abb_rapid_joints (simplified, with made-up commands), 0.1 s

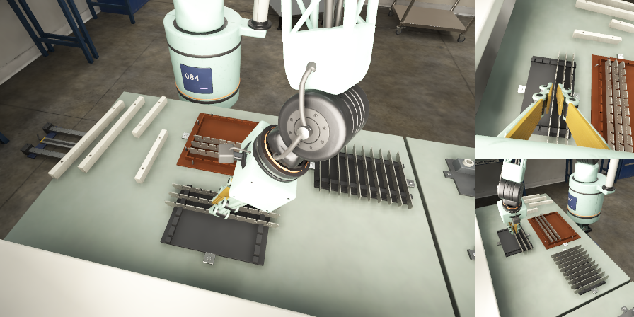R joints -30 46 108 -31 44 -34, 668 232 73, -1 -42 -91, -100 0 1, 13. Torso joints 198. Camera 909 310 581, -60 -10 -79, -20 98 3
MoveAbsJ [-30.3,46.2,108.3,-31.3,43.8,-33.6], v10, fine, tool0;
g_MoveTo 13.0;
Set_torso [198.3];

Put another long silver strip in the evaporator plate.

MoveAbsJ [-30.5,46.3,108.9,-32.7,42.7,-32.2], v60, fine, tool0;
